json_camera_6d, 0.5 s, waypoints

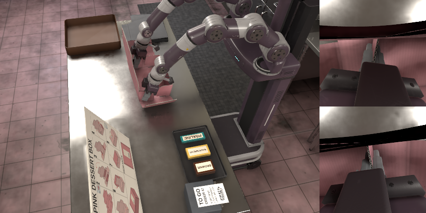R -136 -229 1585, -30 69 66, -31 -72 62, 6. L -73 -46 1431, -37 62 69, -7 -76 64, 6. Base. Camera 1086, 1 -65 -76
{"right": {"position": [-0.136, -0.229, 1.585], "rotation": [-0.900, 0.020, -0.436, -0.314, -0.722, 0.616], "gripper": 0.006}, "left": {"position": [-0.073, -0.046, 1.431], "rotation": [-0.924, -0.191, -0.331, -0.073, -0.762, 0.643], "gripper": 0.006}, "base": [0.000, 0.000, 0.000]}

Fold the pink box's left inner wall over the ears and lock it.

{"right": {"position": [-0.136, -0.230, 1.586], "rotation": [-0.902, 0.022, -0.432, -0.310, -0.728, 0.611], "gripper": 0.000}, "left": {"position": [-0.074, -0.044, 1.430], "rotation": [-0.921, -0.189, -0.341, -0.082, -0.762, 0.643], "gripper": 0.020}, "base": [0.000, 0.000, 0.000]}
